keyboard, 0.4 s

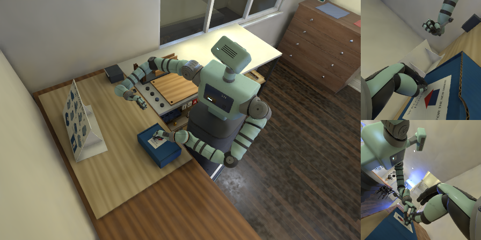R -142 1065 904, 62 58 -52, 42 -81 -40, 29, tips 13 19 105, 17 60 105, 3 61 105. L -58 1148 735, -56 82 11, 81 57 -14, 0, tips 12 -39 103, 18 -44 105, 3 -40 105. Base. Camera 2050, 7 79 61, 100 -9 0

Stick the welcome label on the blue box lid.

R> w1 L> a15 f1 s28 middle 1 0 0
